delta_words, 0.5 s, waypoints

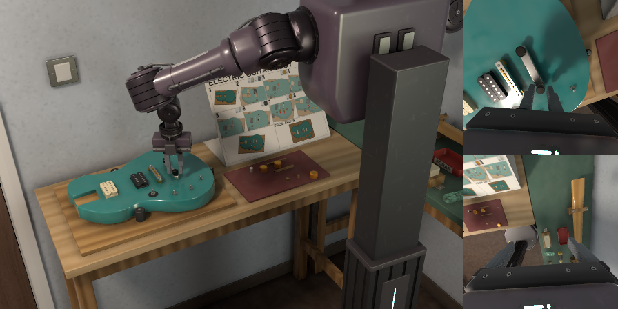R 488 636 1672, 0 100 0, 93 0 37, 110. L -205 945 1459, 0 100 0, 100 0 -5, 25. Base. Camera 1045, -2 52 85, 100 3 0

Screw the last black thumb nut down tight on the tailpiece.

R right 0 tipaway 0 L right 0 ccw 22 close 25 B500500500
